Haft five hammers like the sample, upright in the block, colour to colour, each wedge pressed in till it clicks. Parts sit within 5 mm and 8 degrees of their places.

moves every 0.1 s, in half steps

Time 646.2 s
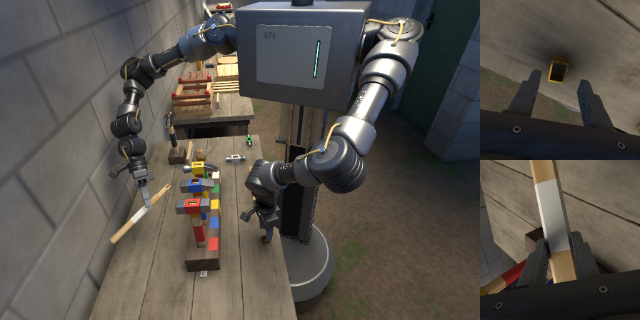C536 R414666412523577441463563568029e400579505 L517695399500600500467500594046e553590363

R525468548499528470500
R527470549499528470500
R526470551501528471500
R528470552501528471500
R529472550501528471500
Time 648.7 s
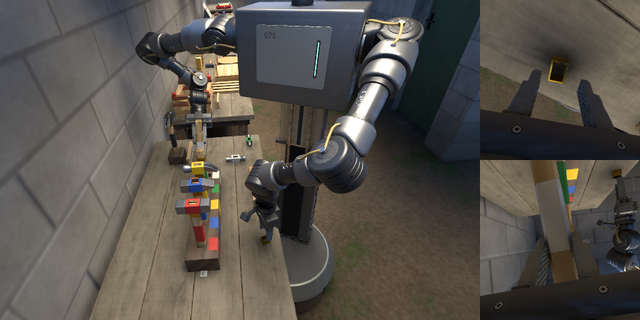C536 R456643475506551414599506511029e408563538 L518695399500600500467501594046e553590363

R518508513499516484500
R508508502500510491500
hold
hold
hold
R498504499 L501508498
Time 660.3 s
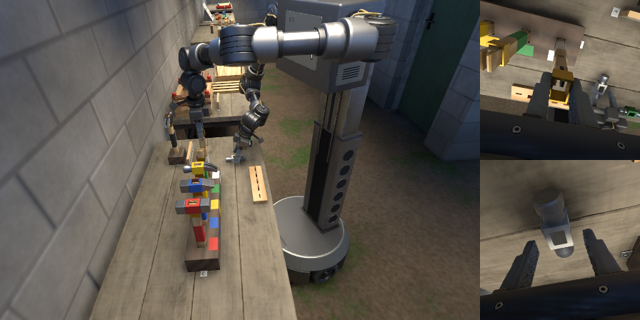C536 R488697524459591499505501400056e511629595 L458635477499600500495500600022e501544439

R504542502e572524504 L502534501
R502530501497500501460 L501542498
R500516500497500501460 L500550500
R497506501500500500460 L500552500
R498500499500500500460 L500542500
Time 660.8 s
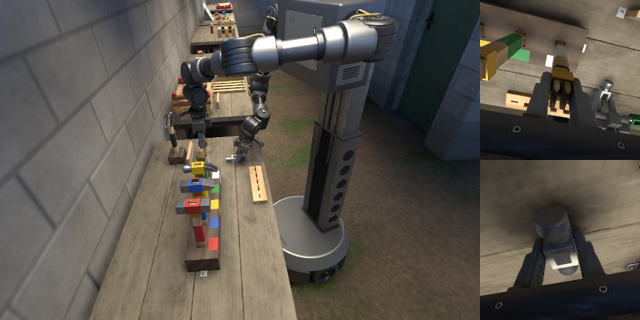C536 R488703524459591498505500400035e522633595 L458646477499600500495500600022e501552440

R500500500500500500465 L500528500
L500512500
R500498500 L502504501500500500518
R501492503 L500500500
R502484505500496500500 L500498500
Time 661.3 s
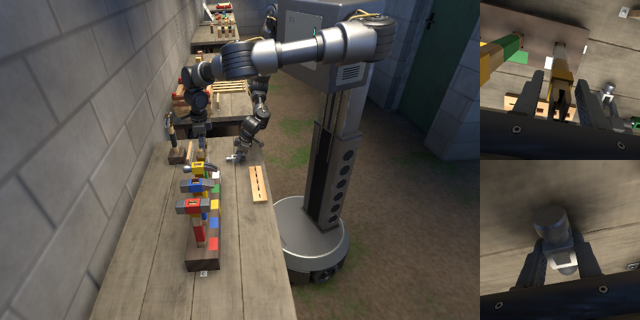C536 R488702524460591498505500400032e522633595 L458650477499600500495500600040e501554441

R503474517499486502500
R506472529500476500500
R508472542500468500500 L503488499
R508474546499464502500 L502474501
R509472549499462502500 L500452500
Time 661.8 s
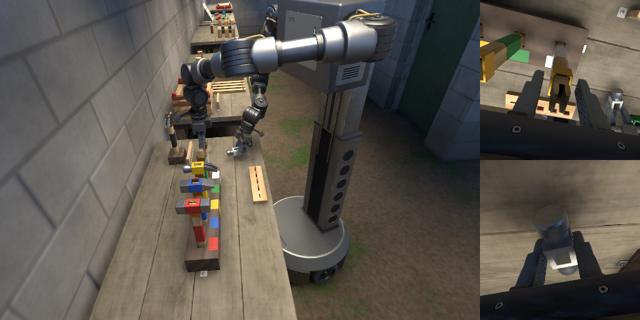C536 R490696533461591488530500405032e524627610 L458646477499600500495500600040e501552440

R505466545500460500500 L503434499500500500489
R500458536500460500500e490450571 L513426495500508500500
R498452526500462500500e469448558 L529432492500516500500
R497446516500462500500e454448544 L548450488500528500500
R494442508500460500500e442450532 L563470484500536500500
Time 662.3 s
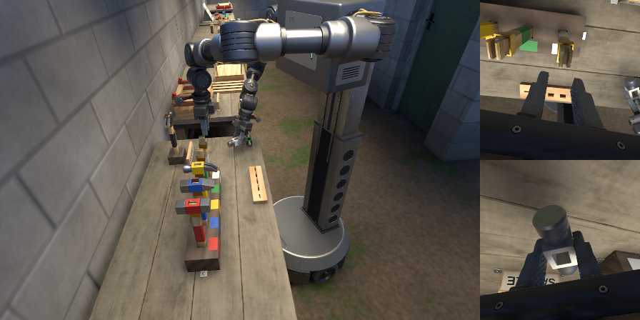C536 R490685541468591475561500421032e521614627 L465630475498600500509500600029e502540432

R492442498500460500500e431456518 L571496486501540498500
R489440490500460500500e425460503 L573516487499540497500
R486442484500460500500e422464491 L571538492499540497500
R483444480500460500500e424468483 L564550496500540500500
R485446477500462500500e428472478 L558556499500540500500
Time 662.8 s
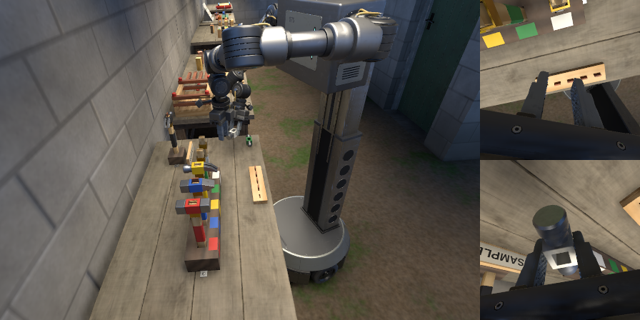C536 R487671538479591465585500448032e503605628 L482637473499600500544501590029e504541422

R485446472499462502500e431474473 L555560500500540500500
R484448470499460502500e437476469 L555564502501542498500
R483450467500460500500e440478464 L550566502501540498500
R482450464500460500500e442480460 L547566503500540500500
R483450463500460500500e437472460 L547568505500540500500
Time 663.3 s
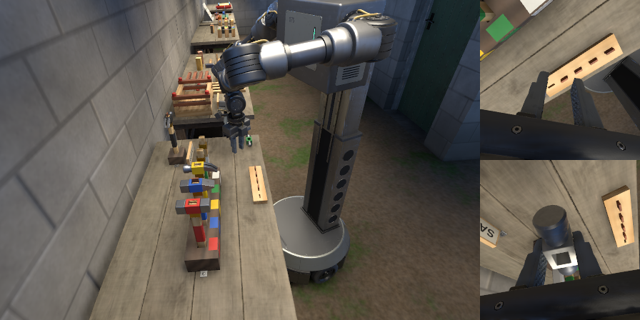C536 R483659531493592461598500481032e487599620 L495655473499600500573500568029e504552422

R483452463499462502500e433458463 L547568505500540500500
R483452463497462501500e436448462 L544568506500540500500e502544519
R482454460498460499500e434444461 L544570506500542500500
R482454460500460500500e438444459 L539570506500542500500
R482456460500460500500e443440457 L539572506500540500500e512570508
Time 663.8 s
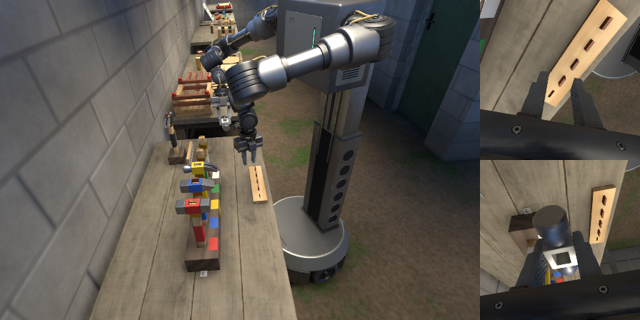C536 R479647521507592460599500516032e471587610 L506673475500600500593500537029e505564426

R482458460500460500500e449440455 L536572504500540500500e520580501
R482458460500460500500e454446453 L534574503500538500500e527584495
R484460461499462502500e459448451 L528572502499534502500e527574500
R482460460497462501500e463448448 L523560502499526502500e527562500
R482462460498462499500e465446445 L514540503500516500500e522548495
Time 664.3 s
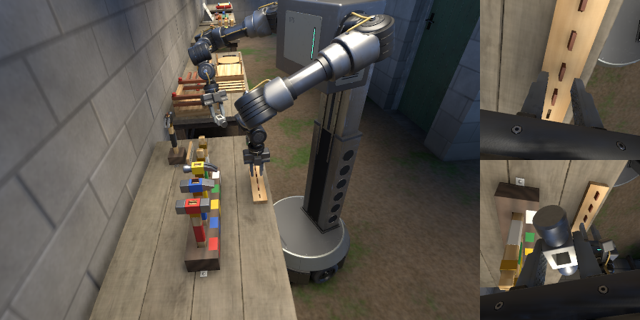C536 R474639512519591464588500547032e459573597 L513689476500600500600500509029e511584426

R482464460500460500500e467446439 L506518501500508500500e514528494
R480466459500460500500e470444434 L503506499
R478466458500462500500e474442434
R478468458499462502500e478440431
R479470456499462502500e481446424
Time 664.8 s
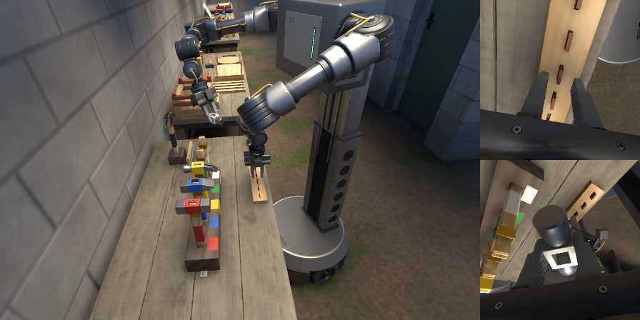C536 R469631502531591473566500575032e452558580 L514692476500600500600500506029e513587425

R480472455500462500500e488446421
R480474455500460500500e494444417
R478478454499460502500e496454413
R479484452499462502500e504458411
R479490452500462500500e510456402
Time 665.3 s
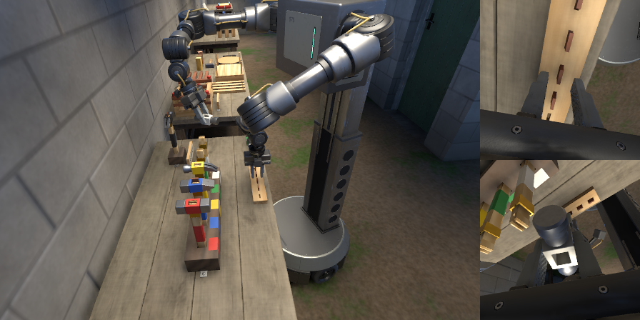C536 R463626488538591487533500594032e450546558 L514692476500600500600500506029e513587425

R479496452500460500500e518460395
R481504453500460500500e526476392
R485514457499462502500e531490400
R489522463499466502500e533502409
R494522475500474500500e531508428
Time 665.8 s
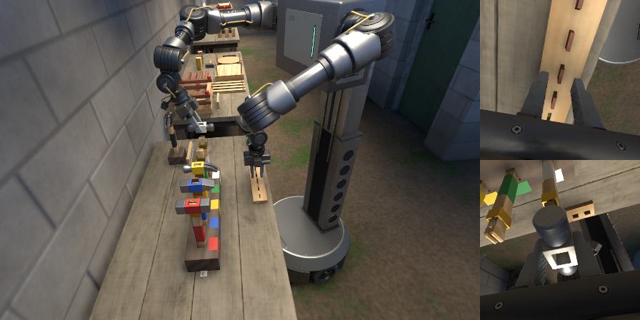C536 R458629477540591500500500600032e457541531 L514692476500600500600500506029e514587425

R497516488500484500500e521508457
R496504494500492500500e511500477
Re504498491
hold
hold
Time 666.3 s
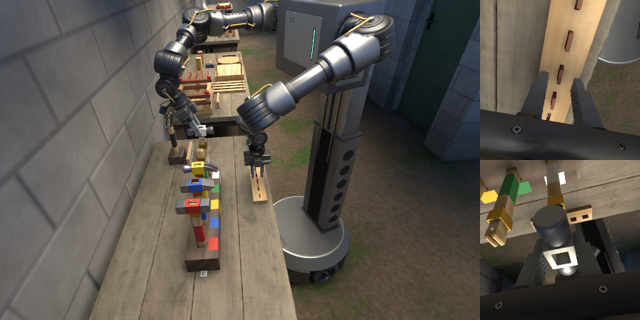C536 R458631476540591502495500600032e459542525 L514692476500600500600500506029e513587425

R502496501
R501500503 L502506501
R501504503 L502516501
R499512502 L503526499
R499520502 L501528498
R499528502500502500500 L500522500500498500471
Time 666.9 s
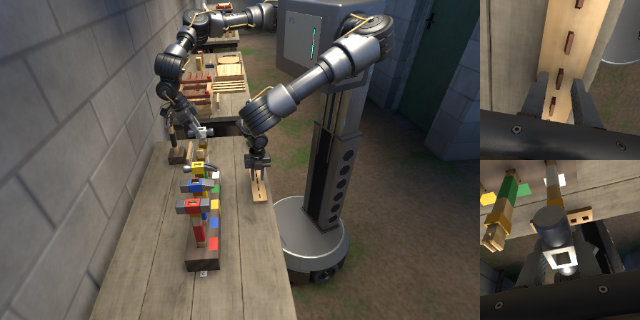C536 R458633476541591502495500600032e459544525 L514696476500600500600500506029e515590426

R499536502 L500512500
R499536502
R502530501 L502500501
R501516498
R503506499
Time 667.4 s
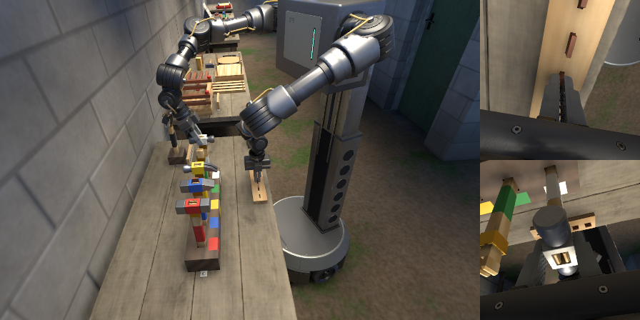C536 R457642477541591502496500600032e460550524 L514698476500600500600500507004e515591426

R502502501500500500518 L502494501
R500500500 L500484500
L494466490
L485448475500496500500
R497494501 L477434455501488498500
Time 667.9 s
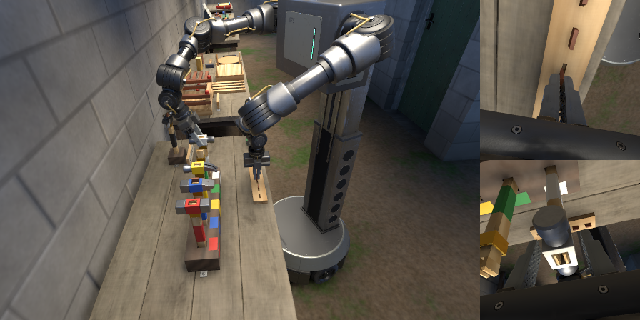C536 R457642477541591502496500600050e460550523 L513691474500600500600500508004e514587423

R496486500 L471426437501478498500
R493468501499498502479 L469422427500470500500
R493450501497494501500 L469422422500466500500
R507442504496486503500 L469424422500464500500
R532444507496476505500 L469424422500462500500
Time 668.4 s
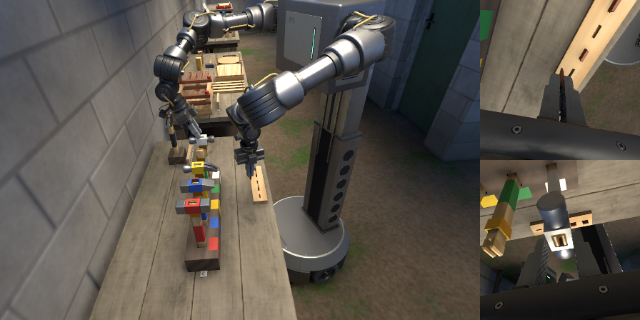C536 R457633477539592502491501600029e459543525 L505672455500600501594500533004e515570404

R555456511493468505500 L470424425500462500500
R570472516492462507500 L468424424500460500500
R576492522492462507500 L467424422499460497500e527434444
R575512523492462507500 L467426422499462497500e529434450
R572532526490460506500 L465426421500462500500e528436456
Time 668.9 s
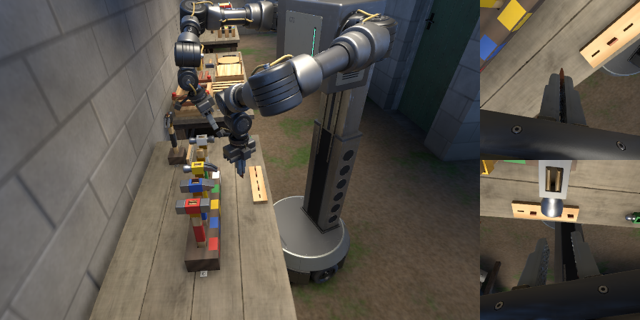C536 R472628480532594507463506593029e457536532 L497654437500600501579500561004e522554388

R563548526492462507500 L464428422500462500500
R557558528492462507500 L464428420500462500500
R552562525492462507500e501530489 L462428419498462499500
R549566526490462506500e503530488 L459430420498462499500
R548568526492460507500e506538483 L457432419500462500500e516440490
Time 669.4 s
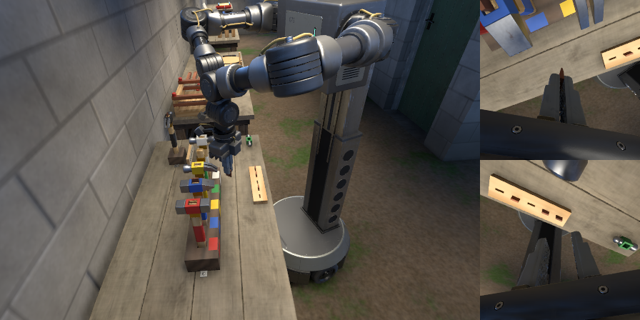C536 R488643488522597509431509571029e457543531 L486633415500600500551500586004e529540379

R545570526492460507500e509546482 L455438418500460500500e514444494
R542568523492462507500 L452440416497462501500
R541570525492462507500 L449454417498462499500
R542572523490462506500 L440468417500462500500
R540572522489462508500 L439496425500462500500
